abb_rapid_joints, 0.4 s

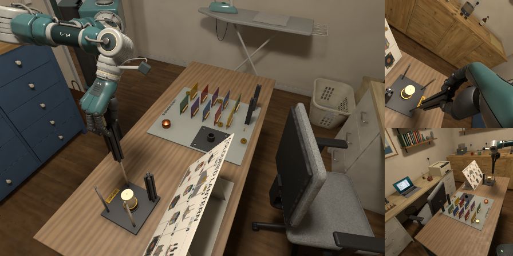R joints 56 133 -60 104 76 -96 102, 122 -670 324, 0 -2 -100, -59 -81 1, 16, tips 14 30 125, 25 61 126, 6 62 125, -9 35 65, -20 40 54. Torso joints 741. Base. Camera 286 -1146 769, 11 71 -70, 99 -13 2
MoveAbsJ [55.5,133.1,-59.6,104.2,75.8,-95.8,101.9], vmax, fine, tool0;
g_MoveTo 16.0;
Set_thumb [14.2,30.5,124.6];
Set_index [25.1,60.9,126.0];
Set_middle [6.0,62.0,125.0];
Set_ring [-9.3,34.7,65.1];
Set_little [-20.5,40.1,54.5];
Set_torso [740.5];
Set_base [0.0,0.0,0.0];

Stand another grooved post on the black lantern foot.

MoveAbsJ [55.7,132.8,-60.6,104.4,75.5,-95.4,102.9], vmax, fine, tool0;
g_MoveTo 1.0;
Set_thumb [17.8,57.2,114.7];
Set_index [22.0,46.9,120.9];
Set_middle [5.4,51.3,120.4];
Set_ring [-9.3,34.9,64.9];
Set_little [-20.3,39.6,55.2];
Set_base [-0.1,0.0,0.0];
